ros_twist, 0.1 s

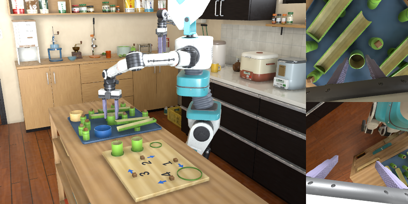R 300 -270 374, 0 0 -100, 0 100 0, 128. L 497 270 51, 0 0 -100, -100 -1 0, 58. Base. Camera -158 1857 656, 23 -93 -29, -97 -24 -1

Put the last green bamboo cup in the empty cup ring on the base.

right_twist: {linear: {x: 0.000, y: 0.000, z: 0.000}, angular: {x: 0.00, y: 0.00, z: 0.00}}
right_gripper: {position: 0.128}
left_twist: {linear: {x: -0.006, y: 0.003, z: -0.013}, angular: {x: 0.00, y: 0.00, z: 0.00}}
left_gripper: {position: 0.046}
cmd_vel: {linear: {x: 0.000, y: 0.000}, angular: {z: 0.00}}
